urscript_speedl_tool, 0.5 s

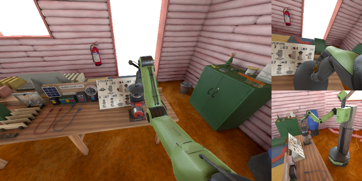R 11 347 606, -29 95 7, 27 1 96, 25, tips 15 19 125, 15 73 125, 6 45 64, -10 42 58. Base. Head -18 36. Camera 732, 0 59 81, 100 0 0

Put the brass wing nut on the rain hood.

speedl(in_tool([-0.004, 0.001, 0.012, 0.00, -0.01, 0.00]), a=5)
rq_move(229)
set_thumb([0.000, 0.000, 0.000])
set_index([0.000, 0.000, 0.000])
set_middle([0.000, 0.000, 0.000])
set_ring([0.000, 0.000, 0.000])
set_base([0.000, 0.000, 0.000])
set_head([0.00, 0.00])
